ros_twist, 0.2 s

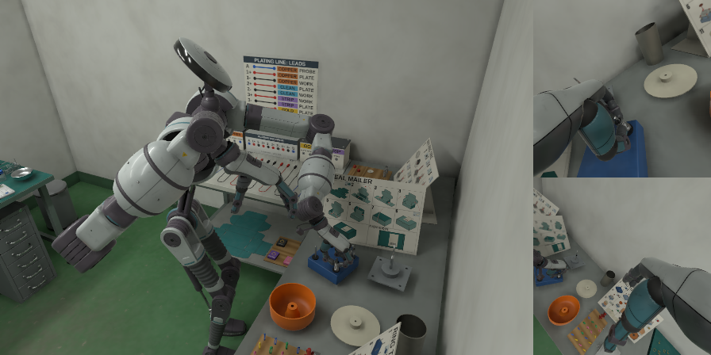R 348 -579 574, 1 0 -100, 100 0 1, 119, tips 21 -14 152, 30 130 154, 6 130 155. L 582 -246 83, 7 -5 -100, -94 34 -8, 4, tips 25 -39 133, 27 -73 135, 9 -55 79. Base. Camera 460 -1360 1127, -11 86 -51, 99 11 -3

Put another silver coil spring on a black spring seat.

right_twist: {linear: {x: 0.000, y: 0.000, z: 0.000}, angular: {x: 0.00, y: 0.00, z: 0.00}}
right_gripper: {position: 0.119}
right_thumb: {thumb_x: 0.000, thumb_y: 0.000, thumb_z: 0.000}
right_index: {index_x: 0.000, index_y: 0.000, index_z: 0.000}
right_middle: {middle_x: 0.000, middle_y: 0.000, middle_z: 0.000}
left_twist: {linear: {x: 0.000, y: 0.000, z: 0.000}, angular: {x: 0.00, y: 0.00, z: 0.00}}
left_gripper: {position: 0.000}
left_thumb: {thumb_x: 0.000, thumb_y: 0.000, thumb_z: 0.000}
left_index: {index_x: 0.000, index_y: 0.000, index_z: 0.000}
left_middle: {middle_x: 0.000, middle_y: 0.000, middle_z: 0.000}
cmd_vel: {linear: {x: 0.000, y: 0.000}, angular: {z: 0.00}}
